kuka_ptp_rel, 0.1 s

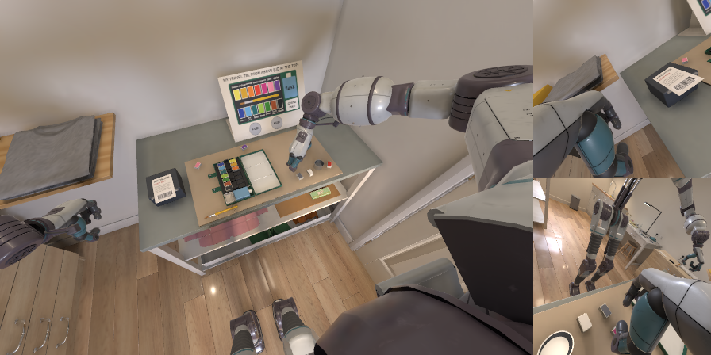R joints 82 54 -104 85 124 -72 -111, 550 -304 61, -2 4 -100, -63 78 4, 18, tips 24 31 133, 26 85 136, 9 55 93. L joints -2 83 -20 124 32 -47 62, 483 441 112, -1 0 -100, -100 -8 1, 17, tips 24 -32 133, 26 -84 135, 8 -54 93. Torso joints 565. Camera 100 -22 733, 53 -17 -83, -31 -95 0

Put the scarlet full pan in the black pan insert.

R: PTP_REL {A1 0.52, A2 0.85, A3 -0.09, A4 -1.31, A5 -1.08, A6 -2.96, A7 -3.82}
R: GRIP(17.9)
L: PTP_REL {A1 -0.05, A2 0.39, A3 0.27, A4 0.23, A5 -0.07, A6 0.13, A7 0.39}
L: GRIP(17.2)
SET_torso({t1 -1.5})
